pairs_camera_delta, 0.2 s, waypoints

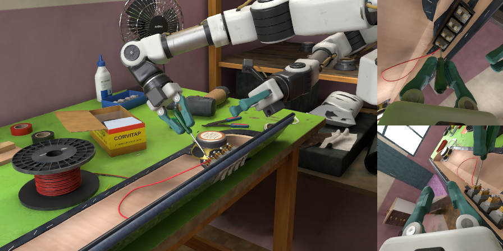R 110 -38 823, -76 37 -54, -44 32 84, 22. L -10 -1 865, 56 81 -18, 72 -58 -38, 11. Camera 423, -3 -94 -35

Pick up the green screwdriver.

R: position x=+0 y=+0 z=+0 | L: position x=+2 y=-1 z=+1 rotation rx=+14.6 ry=+21.6 rz=-4.6 grip=-11
